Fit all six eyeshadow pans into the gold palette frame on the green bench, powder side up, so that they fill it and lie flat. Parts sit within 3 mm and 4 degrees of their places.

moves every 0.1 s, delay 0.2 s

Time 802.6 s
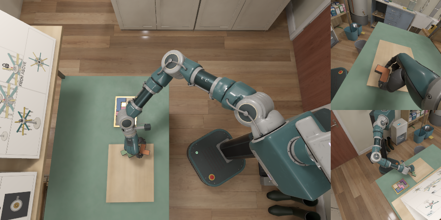C576 R469778271535593492478500402031t515515624i515577625m506545563r490542556l478542551e511699347

R486499520500519500500
R486499520500519500500
R486499521500519500500
R486499521500519500500
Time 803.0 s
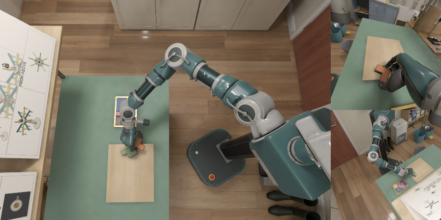C576 R463778279532593483454500411031t515515624i515577625m506545563r490542556l478542551e514696353

R486499521501519501500
R487499520500519500500
R487499519500519500500
R486499520500519500500
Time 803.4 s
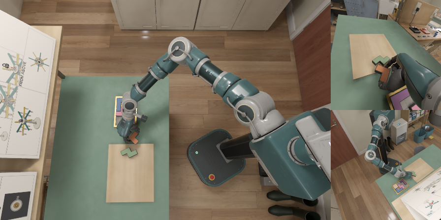C576 R457778288527593475432500427031t515515624i515577625m506545563r490542556l478542551e517692357

R486499520500519500500
R486499520500519500500
R487499520500519501500
R487499519501519501500
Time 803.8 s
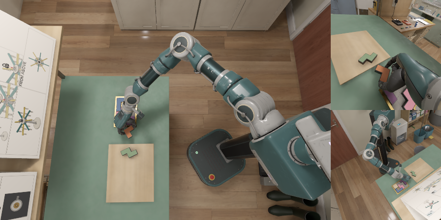C576 R450778296519593469415500448031t515515624i515577625m506545563r490542556l478542551e519688360

R486499520501519500500
R486499519500518500500
R488501517500517500500
R490502515500516500500
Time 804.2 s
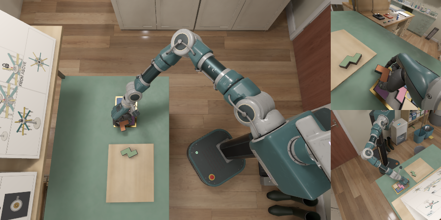C576 R444778304510593465404500473031t515515624i515577625m506545563r490542556l478542551e520685361

R492504511500513500500
R495508507500509500500
R499509503500506500500
R501506501
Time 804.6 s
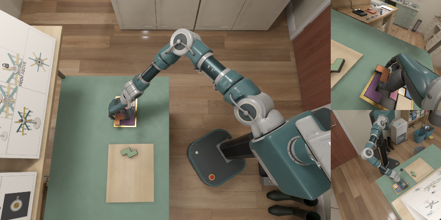C576 R438779311503593463400500494031t515515624i515577625m506545563r490542556l478542551e519684360

R502502499500501501500
hold
hold
hold
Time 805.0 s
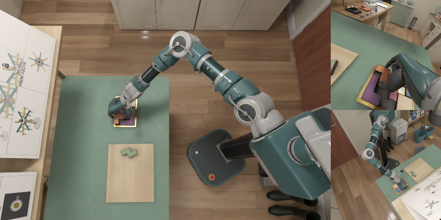C576 R437782313501593463400500499031t515515624i515577625m506545563r490542556l478542551e518686359

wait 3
R504499498
R504500497
R504501497500501500500
R504502497
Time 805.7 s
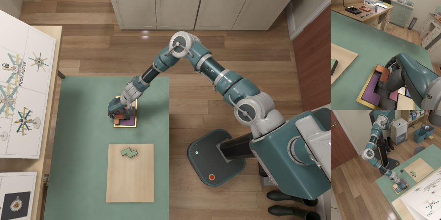C576 R437782312500593463400500499031t515515624i515577625m506545563r490542556l478542551e518686359

R505504497
R504506498
R503506498
R503505498
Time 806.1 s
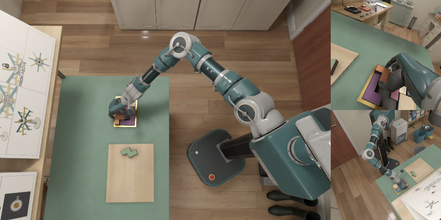C576 R437784312500593463400500500031t515515624i515577625m506545563r490542556l478542551e519687359

R504504498t499509499r500501500
R503504499
R503502499501500501500
R503500498
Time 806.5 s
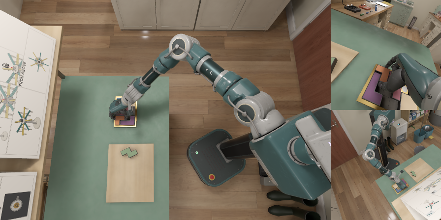C576 R437786312500593462400500500031t514515624i515577625m506545563r490542556l478542551e518689358

hold
hold
hold
hold
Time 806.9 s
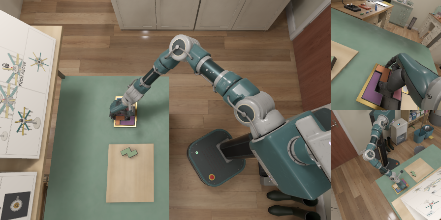C576 R437787312500593463400500500031t513515624i515577625m506545563r490543556l478542551e518690358

hold
R505499497
hold
hold
hold
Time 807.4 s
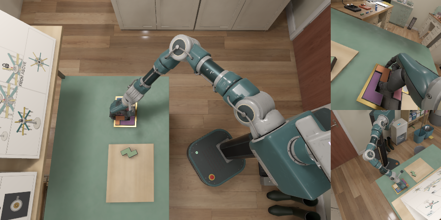C576 R437787312500593463400500500031t513515624i515577625m506545563r490543556l478542551e519690358

Rt501505500i501495500
R504500498t500501500i500499500
Rt500499500i500501500
R503500498t500498500i500501500
Rt500498500i500502500
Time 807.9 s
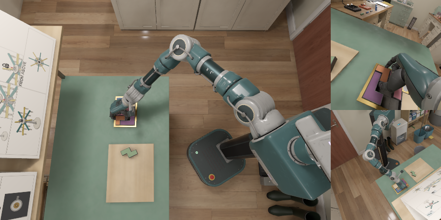C576 R437787312500593463400500500031t514515625i515578626m506545563r490543556l478542551e519690359

Rt500497500i500502500
Rt500497500i500504500m500500501r500500501l500500501
Rt501498500i500503500m500499505r500500503l500498504
Rm500500506r500499503l500499503
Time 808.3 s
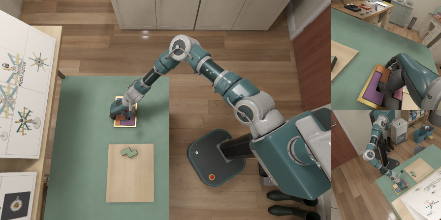C576 R437787311500593463400500500035t513513625i514580626m506545563r490543556l478542551e519690358

Rm500500506r500498507l501498505
Rt501500500m500500506l500500503
Rm500499505r500500504l500500503
Rr500500502l501500502
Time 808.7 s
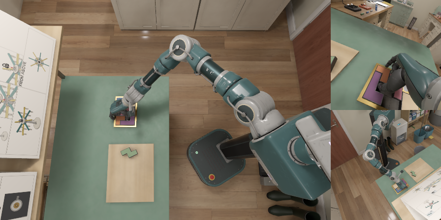C576 R437787312500593463400500500038t514511625i514583626m506544569r490541560l478540555e519690358

R503496499r500500502l501500502
R504491499t500497500i500503500
R504483498t500496500l500499501
R504476497500501500500
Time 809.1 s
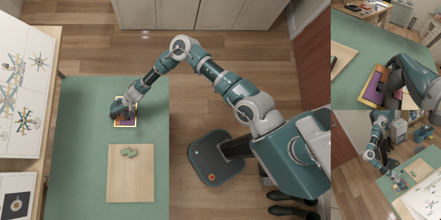C576 R437787312500593463400500500037t515511625i514583626m506543574r490541565l479540558e519690359

R505476494499503500500
R507483490499506500500
R509492484498511500500
R510497479498515500500e500505499
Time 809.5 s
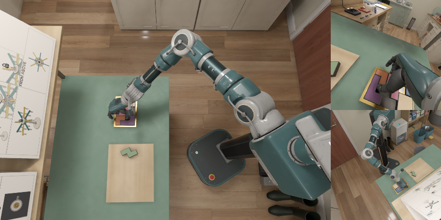C576 R438779311499593463400500502042t515507625i514586626m506543574r490541566l478539559e520685361

R511499475497518500500e499510497
R510498474497518501500e498514495
R511500475497518501500
R510499475498518502500
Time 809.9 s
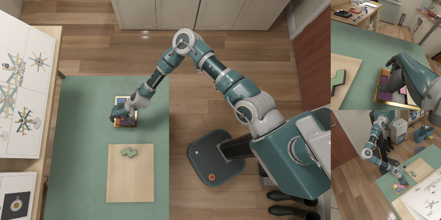C576 R441777303492592461402500521042t515507625i514586626m506543574r490541566l478539559e521686361

R511501474498519501500
R510500474497518501500
R510500474497518502500
R510500474498518502500
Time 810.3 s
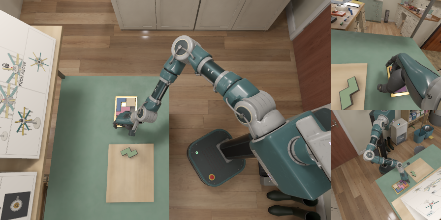C576 R444777293480590462411500546042t515507625i514586626m506543574r490541566l478539559e520695358

R511500474498518502500
R510499474498518502500
R510500474499518502500e494530472
R510501474499518502500e493529468
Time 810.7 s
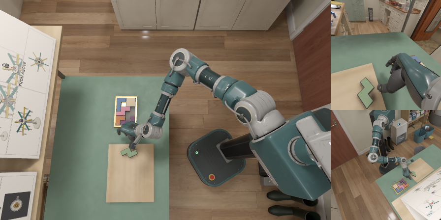C576 R447777283468588465426500567042t515507625i514586626m506543574r490541566l478539559e519707351

R510505475499518502500
R510509476499516502500
R508512481499512502500
R505512488499508501500
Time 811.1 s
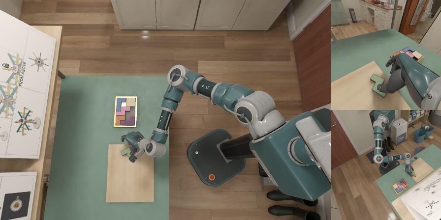C576 R450778273458586473446500584042t515507625i514586626m506543574r490541566l478539559e517720338

R503510496500504501500
R502506499
R502502500500500500500
hold
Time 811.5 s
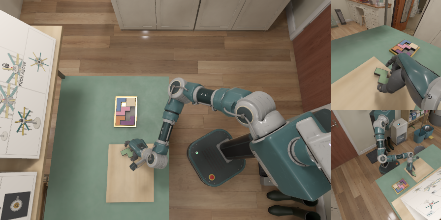C576 R452782267453585477457500590042t515507625i514586626m506543574r490541566l478539559e517727329

hold
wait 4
R500500500
R499500501
hold
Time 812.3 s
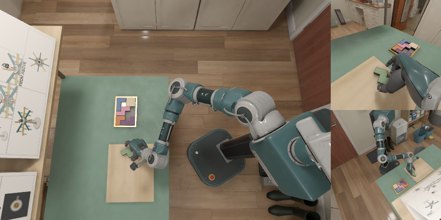C576 R452783267453585477457500590042t515507625i514586626m506543574r490541566l478539559e517727329

R501499500
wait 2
R501501499
R500503499
R500506500
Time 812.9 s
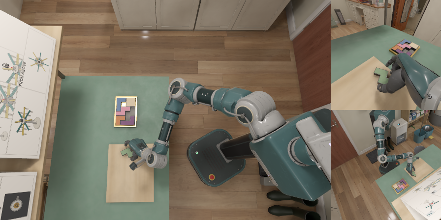C576 R452783268453585477457500590042t515507625i514586626m506543574r490541566l478539559e517727329

R501509500500499501500t500501500
R502509500t500505500i500496500
R502507500
Ri500496500
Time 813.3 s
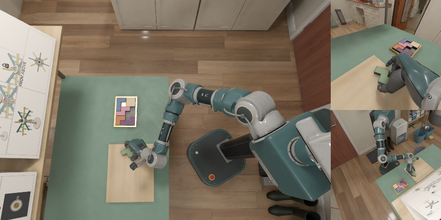C576 R451786268453585477456500590042t515508624i514586626m506543574r490541566l478539559e518728328

Rt500503500i500495500
Rt500503500i500495500
Rt500503500i500495500
Rt501504500i501494500
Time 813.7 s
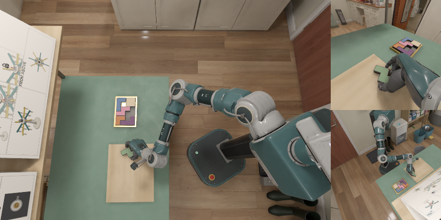C576 R451788268453585477456500590034t515512625i514580626m506543574r490541566l478539559e518729328

Rt501501500i501498500
Rt501505499i501494499m500500499r500500499l501500499
Rt501509499i501492499m500500497r500500497l501501497
R501497500t500509499
R501494500t500510499i501491499m500500497r500500497l501500497
R501488500m500500497r500500497l501500498
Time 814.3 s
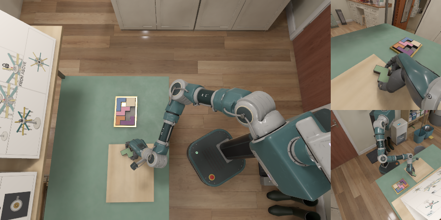C576 R451788268453585477456500590031t515514624i515576626m506543572r490541564l479539557e518729328

R501483499m500500497l500500498e494492504
R501482499m500500497r500500497l500500498
R502485500
R501490500m500500497r500501497l500501498
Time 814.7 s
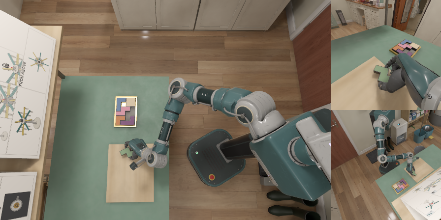C576 R451783268452585477456500590030t515514624i515576626m506543568r490540561l479540555e517727329

R501495500
Rt501509499m500500497r500501498l500501498
hold
Rm500501498r500501499l500501499
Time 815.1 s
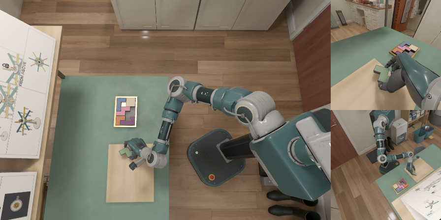C576 R451779268452585477456500590030t515514624i515576626m506543565r490541558l478541552e516726330

hold
R502498500
R502499500m500501500r499501499
R501501500
R501505499500500499500
R502507499
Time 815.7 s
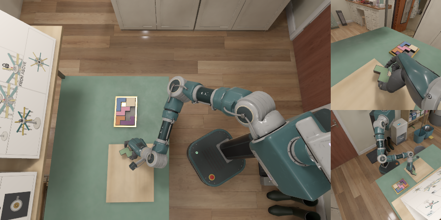C576 R451779268452585477456500590031t515514624i515576626m506544563r490542556l478542551e516726330

R502509500
R502509500
R502509500
R501510500
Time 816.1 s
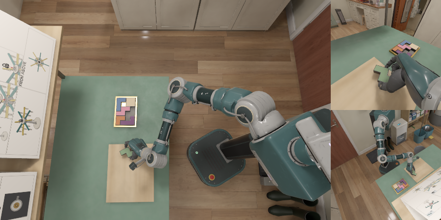C576 R451782268453585477457500590031t515514624i515576626m506545563r490543556l478542551e517727330

R501509500
R502507499
R502504500
hold
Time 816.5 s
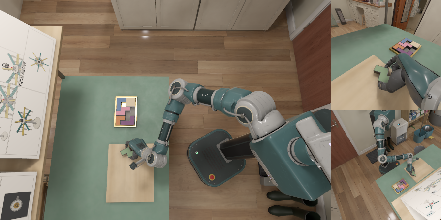C576 R451786268453585477456500590031t515514624i515576626m506545563r489543556l478542551e518728329

R501499500
hold
Rt502508500i500492499
Rt501503500i500497500
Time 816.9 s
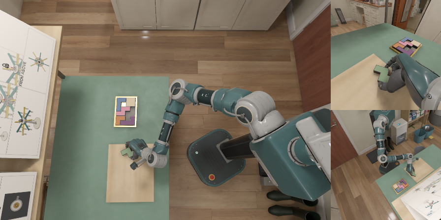C576 R452788268453585477456500590031t515514624i515576626m506545563r489543556l478542551e518729328

R501500499t499500500i500501500
Rt499499500
R501500500t499498500i500502500
Rt500498500i500502500
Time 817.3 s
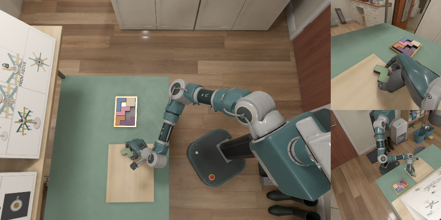C576 R451788268453585477456500590033t515513624i515578626m506545563r489543556l478542551e518729328

Rt500496500i500504500
Rt500497500i500504500m500500501r500500501l500500501
Rt500499500m500499505r500499502l501498503
Rt500501500m500500506r500498506l501498505
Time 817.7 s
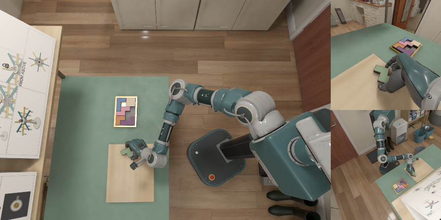C576 R451788268453585477456501590038t515510624i515581626m506545563r490543556l478542551e518729328

Rm500500506r500499504l500499503
Rm500500506l500500502
Rm500499505r500500502l500500502
hold
